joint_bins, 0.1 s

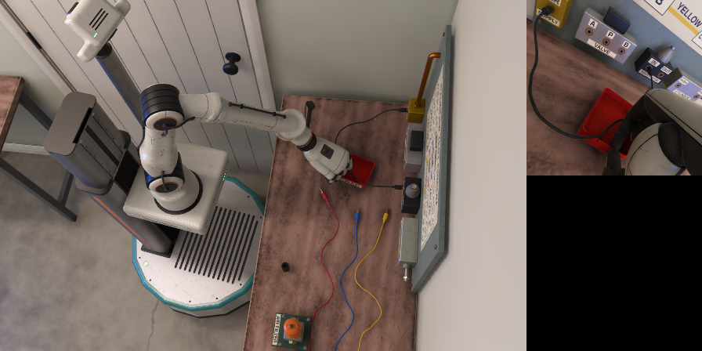R joints -30 9 126 -67 31 82, 550 205 15, 0 1 -100, 98 -17 0, 0, tips 24 54 155, 27 73 157, 9 62 94, -14 58 84, -30 58 76. Torso joints 458. Base. Camera 727 -517 1739, -21 34 -92, 95 29 -11

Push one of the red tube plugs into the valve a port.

133 124 133 130 118 122 0 128 128 128 128 128 128 128 128 128 128 128 128 128 128 127 128 128 128 128
